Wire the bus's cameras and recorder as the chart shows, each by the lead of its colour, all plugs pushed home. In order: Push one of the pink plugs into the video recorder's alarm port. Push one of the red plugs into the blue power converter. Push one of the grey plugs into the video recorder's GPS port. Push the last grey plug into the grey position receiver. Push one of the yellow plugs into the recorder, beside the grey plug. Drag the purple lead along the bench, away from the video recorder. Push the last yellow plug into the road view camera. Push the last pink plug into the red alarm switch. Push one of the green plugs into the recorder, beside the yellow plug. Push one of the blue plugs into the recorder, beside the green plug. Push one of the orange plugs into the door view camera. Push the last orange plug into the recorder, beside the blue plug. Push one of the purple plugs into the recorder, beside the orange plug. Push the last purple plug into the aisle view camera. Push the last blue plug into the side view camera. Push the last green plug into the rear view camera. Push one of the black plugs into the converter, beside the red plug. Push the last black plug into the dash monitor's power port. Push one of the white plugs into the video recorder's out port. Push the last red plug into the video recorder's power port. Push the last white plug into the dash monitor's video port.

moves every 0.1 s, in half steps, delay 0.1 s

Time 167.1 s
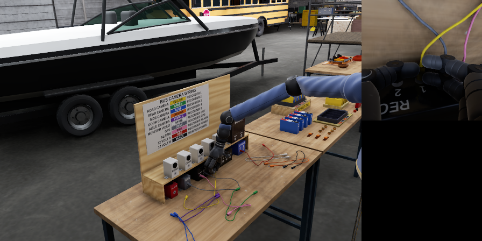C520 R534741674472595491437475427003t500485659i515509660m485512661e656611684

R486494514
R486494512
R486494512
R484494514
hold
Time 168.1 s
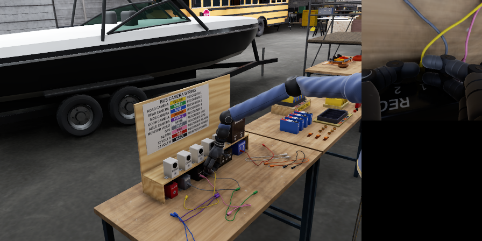C520 R533741675471595492437475427004t500485658i515511659m485513660e656611683

Rt500490502i500511501m500510501
R501488496t500495501i500506501m500510502
R508476485500502500500t500499499i500502500m500510502
R518464472500506498500
R522456447501520496500m500502501
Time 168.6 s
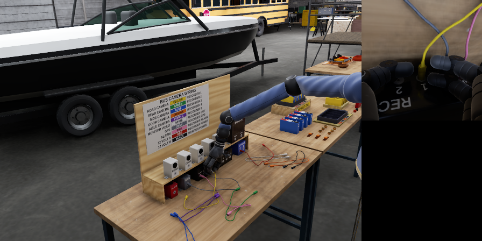C520 R534739674471595492436475427024t500476659i515522660m485524660e658608685

R520454422501534492500m500498500
R506460406501550490500m500497500
R492470404500560488500e442504479
R482482404498566486500m500498500
R477486410498568486500
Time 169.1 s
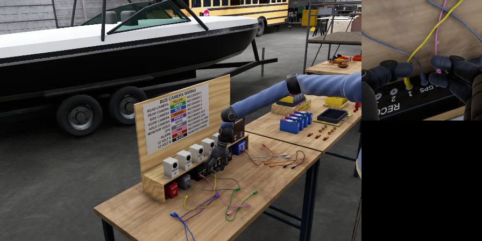C520 R536730654477597502412480458023t500477658i515522660m485522660e650608682

R475490411496570485500
R476492416494570487500
R474494415494570489500e407516446
R472496415492570489500e403488445
R470498415491570491500e405470445
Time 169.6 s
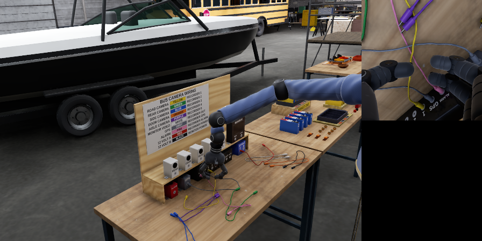C520 R529729632491599507402490519023t500477658i515522660m485521660e628611670

R468500414491570491500e419490445
R471506421491564493500e441516451
R476510428491554495500e456532457
R484512447492536499500e472526472
R491514464496522499500
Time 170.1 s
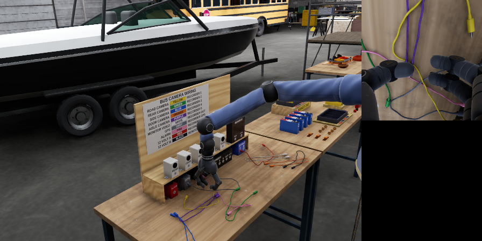C520 R522731612500600501427499568023t500477658i515522660m485521660e613613658

R496506483
hold
hold
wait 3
R502496498
hold
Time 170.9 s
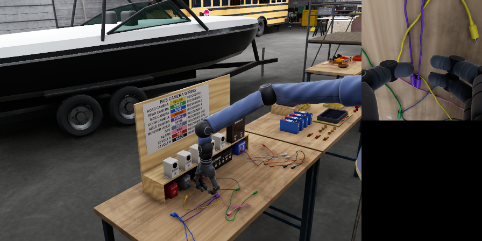C520 R521733610500600500431500572023t500477658i515522660m485521660e612614657

hold
R502496498
hold
R501498496
R493510493500498500500
R485524490500494500500
R481538489500492500500
R481546489500492500500
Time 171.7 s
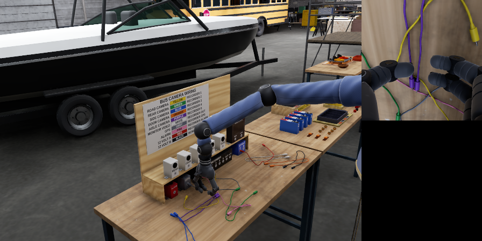C520 R519736609500600500429500570023t500477658i515522660m485521660e609616654

R487546492
R493538495500498502500
R500528498
R503520496
R501510496
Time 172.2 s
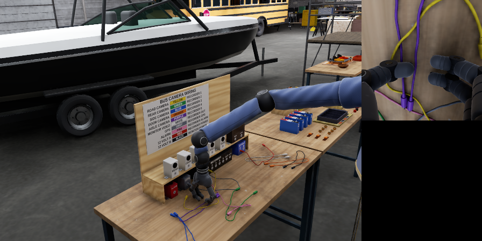C520 R516747608500600500427501568023t500477658i515522660m485521660e607622651

R501506496
hold
hold
Rt500504500i500496500m500496500
Rm500495500
